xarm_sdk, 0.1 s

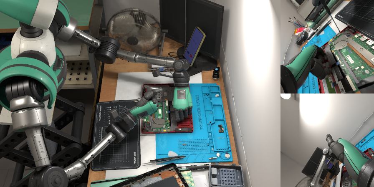R 449 -31 215, 22 93 30, 95 -27 14, 0, tips 54 100 77, 23 46 56, 5 45 53, -13 42 46, -28 41 43. L 555 -10 10, 0 1 -100, 6 100 1, 1, tips 18 -35 106, 18 -59 108, 7 -44 74, -10 -40 65, -21 -39 59. Base. Camera 439 -1183 1246, -2 73 -68, 100 -3 -6
right.set_servo_cartesian([449.5, -30.7, 215.2, 24.2, -70.5, -128.8])
right.set_gripper_position(0)
right.move_thumb(53.7, 99.7, 77.5)
right.move_index(23.3, 46.3, 55.8)
right.move_middle(5.4, 44.7, 52.8)
right.move_ring(-12.8, 42.0, 46.5)
right.move_little(-28.4, 40.7, 43.5)
left.set_servo_cartesian([555.0, -10.2, 10.0, 179.3, -0.3, 176.6])
left.set_gripper_position(7)
left.move_thumb(17.8, -35.4, 106.1)
left.move_index(18.2, -58.7, 107.8)
left.move_middle(6.5, -43.5, 74.2)
left.move_ring(-9.7, -39.8, 65.5)
left.move_little(-21.2, -39.0, 59.2)
base.move(0.0, 0.0, 0.0)

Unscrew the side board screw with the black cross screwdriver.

right.set_servo_cartesian([442.2, -30.1, 212.9, 23.8, -70.3, -119.7])
right.move_thumb(54.6, 99.6, 77.3)
right.move_index(23.0, 47.9, 55.0)
right.move_middle(5.3, 47.4, 51.6)
right.move_ring(-12.5, 44.0, 45.9)
right.move_little(-28.9, 41.5, 43.4)
left.set_servo_cartesian([554.9, -9.0, 4.0, 178.9, -0.5, 176.7])
left.set_gripper_position(23)
left.move_index(17.2, -62.6, 110.6)
left.move_middle(6.5, -43.9, 74.8)
left.move_ring(-9.7, -39.8, 65.6)
left.move_little(-20.7, -38.4, 58.6)
base.move(-0.2, 0.0, 0.0)
